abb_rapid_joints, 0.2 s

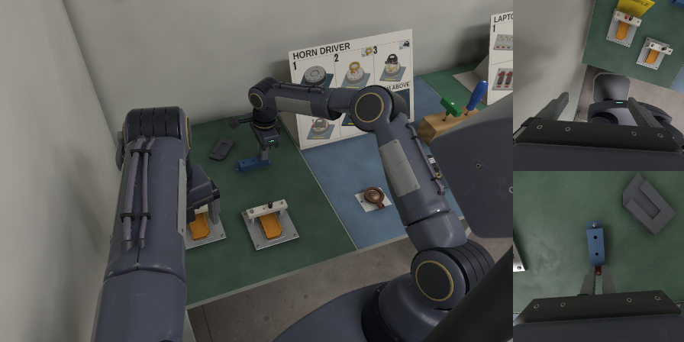R joints 4 66 18 51 -39 71 -59, 649 -168 842, 0 0 -100, 98 -20 0, 11. L joints -21 -2 2 102 -18 88 24, 336 193 1126, 0 0 -100, 0 -100 0, 110. Torso joints 495. Camera -36 276 1693, 56 -35 -75, -51 -86 1
T_ROB_R: MoveAbsJ [3.7,66.0,18.0,50.8,-38.9,70.6,-59.3], vmax, fine, tool0;
T_ROB_R: g_MoveTo 10.6;
T_ROB_L: MoveAbsJ [-20.7,-2.0,1.5,102.2,-18.5,87.6,24.3], vmax, fine, tool0;
T_ROB_L: g_MoveTo 110.0;
Set_torso [495.2];

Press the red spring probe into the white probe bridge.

T_ROB_R: MoveAbsJ [3.2,64.8,18.2,50.6,-38.5,72.0,-59.4], vmax, fine, tool0;
T_ROB_R: g_MoveTo 0.0;
